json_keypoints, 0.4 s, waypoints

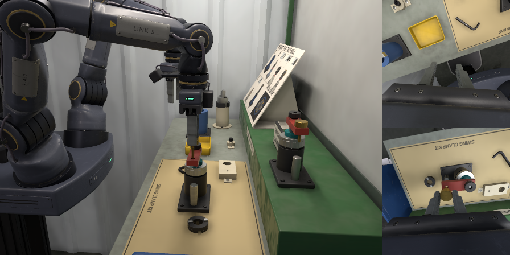R 488 -226 189, 0 -1 -100, 5 100 -1, 26. L 401 117 206, -1 0 -100, -43 -90 0, 43. Base. Camera 541 -916 442, -8 95 -31, 100 8 0
{"right": {"points": [488.0, -225.6, 309.3, 486.8, -249.3, 189.5, 489.1, -203.5, 189.2]}, "left": {"points": [401.5, 117.1, 326.4, 387.5, 89.1, 206.4, 414.1, 145.7, 206.4]}, "base": [0.0, 0.0, 0.000]}

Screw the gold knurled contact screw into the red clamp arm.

{"right": {"points": [488.0, -226.7, 299.3, 487.4, -236.4, 179.3, 488.6, -216.4, 179.3]}, "left": {"points": [401.0, 117.6, 326.6, 387.0, 89.4, 206.7, 413.6, 146.0, 206.6]}}
